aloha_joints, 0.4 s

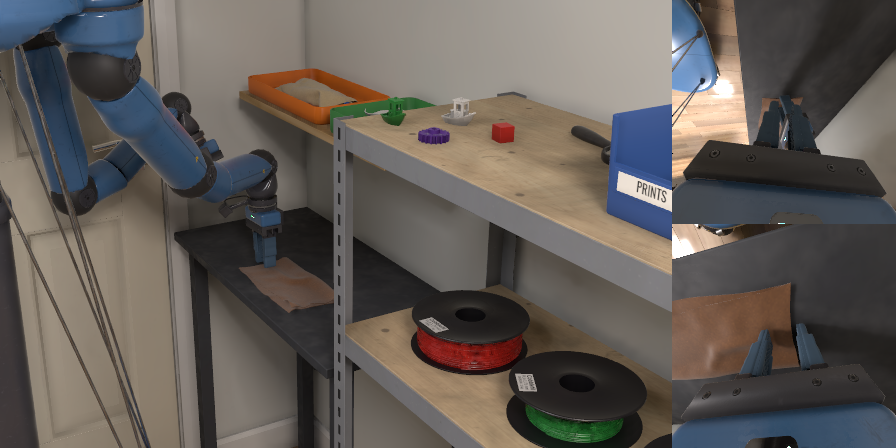R joints -39 38 44 -3 -85 40, 520 123 20, 0 -7 -100, 2 100 -7, 35. L joints 20 1 119 26 -109 -101, 463 253 150, 29 -34 -89, 95 1 31, 17. Torso joints 677. Base. Camera -366 -1725 899, 47 81 -36, 86 -50 0
[0.341, 0.024, 2.082, 0.458, -1.896, -1.767, 0.18, -0.678, 0.671, 0.771, -0.054, -1.487, 0.704, 0.38, 0.677, 0.000, 0.000, 0.000]

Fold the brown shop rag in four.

[0.341, 0.024, 2.082, 0.458, -1.896, -1.767, 0.18, -0.677, 0.677, 0.746, -0.054, -1.466, 0.705, 0.38, 0.677, 0.000, 0.000, 0.000]
